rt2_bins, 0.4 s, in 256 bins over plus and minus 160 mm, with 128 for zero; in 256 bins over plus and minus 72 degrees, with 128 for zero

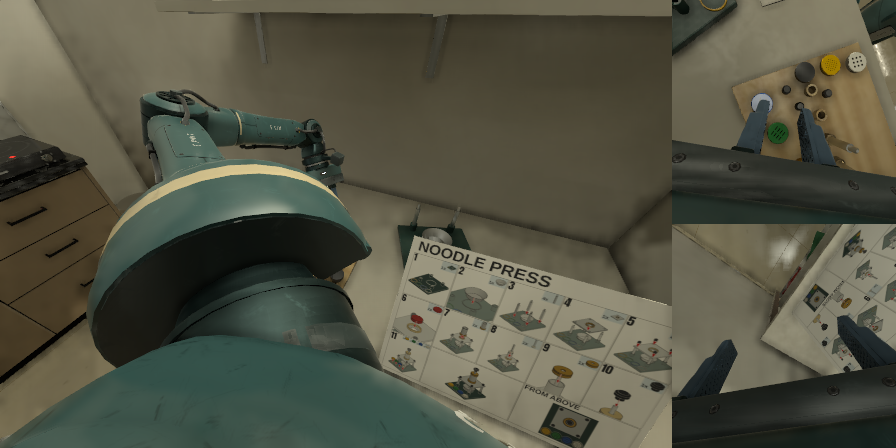R 407 -91 362, 0 0 -100, 0 100 0, 110. L 256 559 170, 7 -50 -86, -99 -16 1, 32. Base. Head 66 42. Camera 63 77 589, 30 69 -66, 92 -40 0

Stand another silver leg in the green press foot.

0 128 128 128 128 128 128 0 56 135 122 128 128 91 180 128 128 128 128 128
